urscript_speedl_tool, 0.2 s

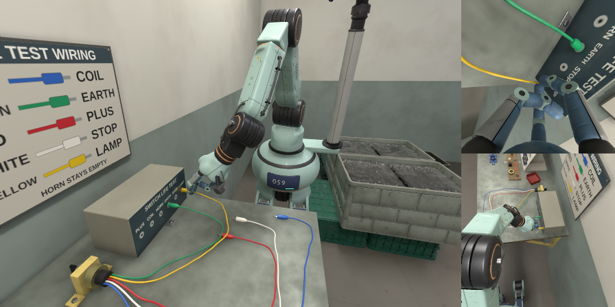R -113 356 582, -59 79 16, -76 -61 22, 15, tips 0 28 101, 8 6 147, -7 6 147. Base. Camera 1204, -1 38 93, 100 2 0

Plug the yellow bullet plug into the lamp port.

speedl(in_tool([0.000, 0.000, 0.000, 0.00, 0.00, 0.00]), a=5)
rq_move(255)
set_thumb([0.000, 0.000, -0.005])
set_index([-0.007, -0.027, -0.015])
set_middle([-0.005, -0.031, -0.012])
set_base([0.000, 0.000, 0.00])
